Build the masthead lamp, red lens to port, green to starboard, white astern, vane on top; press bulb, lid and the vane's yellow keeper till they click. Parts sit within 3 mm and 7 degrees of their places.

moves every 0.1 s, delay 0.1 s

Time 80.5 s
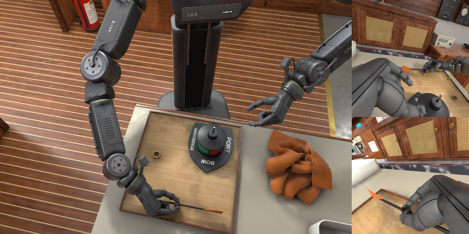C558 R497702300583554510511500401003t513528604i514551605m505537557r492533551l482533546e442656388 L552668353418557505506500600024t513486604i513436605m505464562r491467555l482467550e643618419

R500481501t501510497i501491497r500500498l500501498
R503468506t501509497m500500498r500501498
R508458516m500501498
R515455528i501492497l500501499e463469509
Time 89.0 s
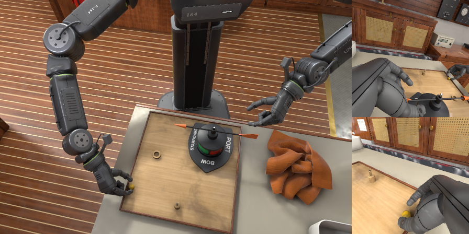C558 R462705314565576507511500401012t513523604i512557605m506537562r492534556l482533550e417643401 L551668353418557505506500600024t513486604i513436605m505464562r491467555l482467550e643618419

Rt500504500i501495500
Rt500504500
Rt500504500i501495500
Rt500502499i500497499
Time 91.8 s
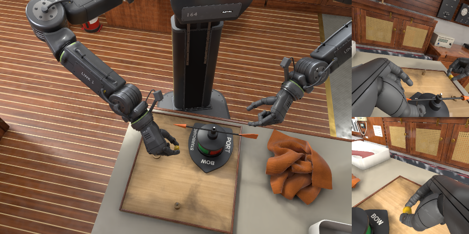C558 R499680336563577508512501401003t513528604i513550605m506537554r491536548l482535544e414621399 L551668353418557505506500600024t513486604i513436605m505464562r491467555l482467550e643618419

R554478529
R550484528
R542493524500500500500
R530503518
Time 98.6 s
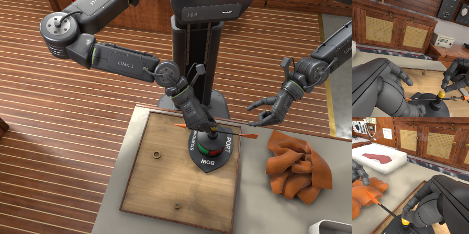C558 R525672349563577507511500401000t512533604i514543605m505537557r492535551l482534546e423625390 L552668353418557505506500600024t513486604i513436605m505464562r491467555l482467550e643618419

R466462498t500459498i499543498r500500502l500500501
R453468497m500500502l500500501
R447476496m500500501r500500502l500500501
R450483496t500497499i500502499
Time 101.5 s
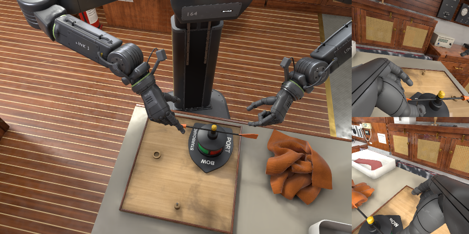C558 R500657346563577507511500401060t512489603i513587605m505537562r492534555l482534549e407616409 L551668353418557505506500600024t513486604i513436605m505464562r491467555l482467550e643618419

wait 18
L507494501t500502500i500498500
L514489500t500507500i500492500
L523482500t500513500i500487500
L530478499t500517500i500483500
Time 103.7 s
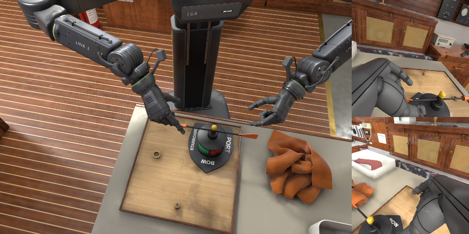C558 R500657346563577507511500401060t512489603i513588604m505537562r492534555l482534549e407616409 L553666353418557505506500600027t513488604i513433605m505464562r491467555l482467550e643615420

L534475498t500518499i500483498e494446511
L534475498t500513499i500488498e498459516
L528479499e502476517
L521484500e505490515
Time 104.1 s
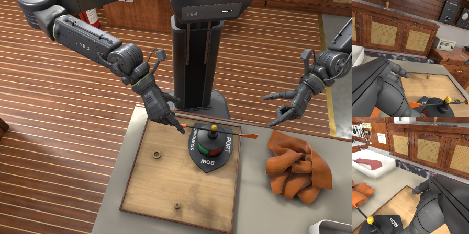C558 R500657347563577507511500401060t512489603i513588604m505537562r492534555l482534549e407616409 L563659352418557504506501600057t513508604i513414604m505464562r491467555l482467550e643600424

R501499501 L513491501e504498509
Le502500504
hold
hold
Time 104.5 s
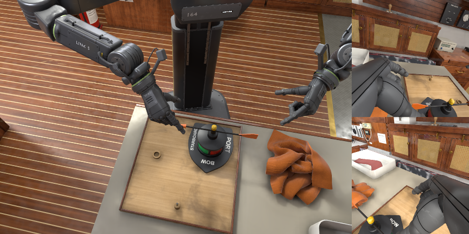C558 R500657347563577507511500401060t512489603i513588604m505537562r492534555l482534549e407616409 L569655352418557505506500600060t513510603i513411604m505464562r491467555l482467550e644598428

L500499501
hold
hold
hold
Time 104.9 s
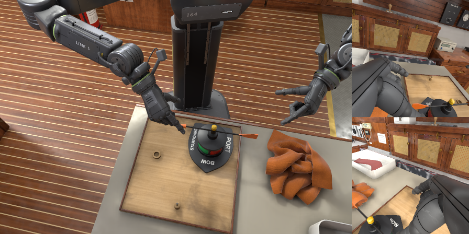C558 R500657346563577507511500401060t512489603i513588604m505537562r492534555l482534549e407616409 L569655352418557505506500600060t513510603i513411604m505464562r491467555l482467550e644598428

hold
hold
hold
hold
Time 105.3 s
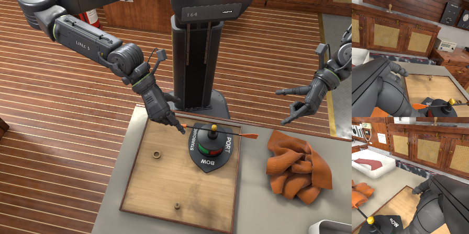C558 R500657346563577507511500401060t512489603i513588604m505537562r492534555l482534549e407616409 L569655352418557505506500600060t513510603i513411604m505464562r491467555l482467550e644598428

hold
hold
hold
hold
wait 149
done
